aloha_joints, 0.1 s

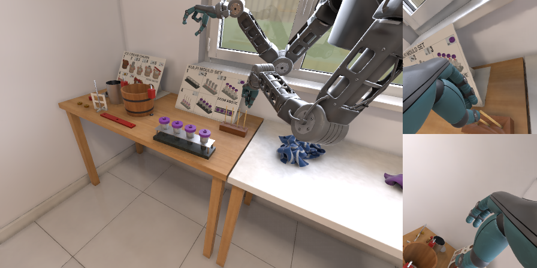R joints 19 18 -6 119 4 -64 18, 631 -262 497, 59 -2 -80, 80 -4 59, 60, tips 15 9 124, 24 84 126, 7 84 125, -10 40 66. L joints 13 4 -65 100 17 -58 -5, 296 -194 186, 3 -9 -100, -32 94 -9, 8, tips 14 -26 124, 21 -49 123, 7 -49 125, -10 -41 59. Torso joints 546. Base. Camera 320 739 562, 18 -82 -54, -97 -26 6
[0.220, 0.078, -1.128, 1.737, 0.300, -1.020, -0.094, 0.08, 0.014, -0.026, 0.124, 0.021, -0.049, 0.123, 0.007, -0.049, 0.125, -0.010, -0.041, 0.059, 0.333, 0.323, -0.109, 2.081, 0.063, -1.114, 0.315, 0.62, 0.015, 0.009, 0.124, 0.024, 0.084, 0.126, 0.007, 0.084, 0.125, -0.010, 0.040, 0.066, 0.546, 0.000, 0.000, 0.000]

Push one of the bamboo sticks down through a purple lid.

[0.225, 0.049, -1.133, 1.631, 0.305, -0.945, -0.112, 0.09, 0.014, -0.026, 0.124, 0.021, -0.049, 0.123, 0.007, -0.049, 0.125, -0.010, -0.041, 0.060, 0.333, 0.322, -0.109, 2.081, 0.062, -1.114, 0.315, 0.62, 0.015, 0.010, 0.124, 0.024, 0.084, 0.126, 0.007, 0.084, 0.125, -0.010, 0.040, 0.066, 0.546, 0.000, 0.000, -0.001]
